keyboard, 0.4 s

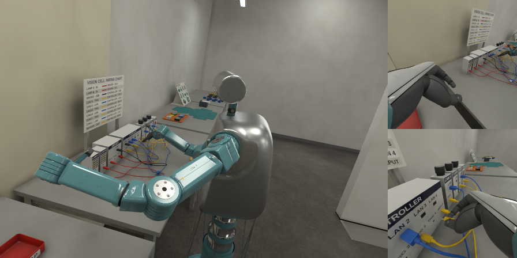R -258 623 1494, -69 72 10, 15 1 99, 0, tips 16 38 123, 17 58 125, 7 45 63. L -321 462 698, 36 74 56, 84 0 -54, 12, tips 15 -28 125, 15 -66 125, 6 -43 74. Base. Camera 694, 5 31 95, 99 -14 0

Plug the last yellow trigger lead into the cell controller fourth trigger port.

R> a13 f19 s1 e5
